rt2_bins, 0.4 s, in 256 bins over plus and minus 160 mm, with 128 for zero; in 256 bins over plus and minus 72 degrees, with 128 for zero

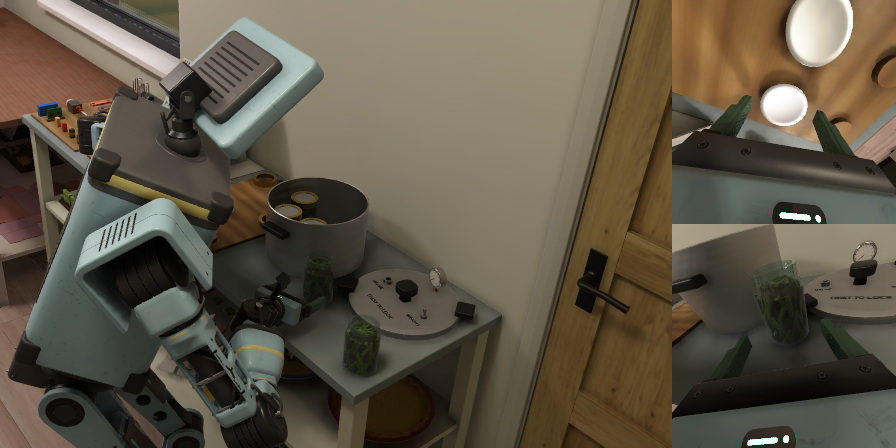R 356 144 53, 61 76 -21, 78 -63 -1, 98. L 115 679 43, 0 1 -100, -72 -69 -1, 87. Base. Camera 171 -1315 1082, 15 86 -49, 99 -13 7

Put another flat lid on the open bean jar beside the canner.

0 128 128 128 128 128 128 29 129 127 122 128 128 128 54 128 128 128
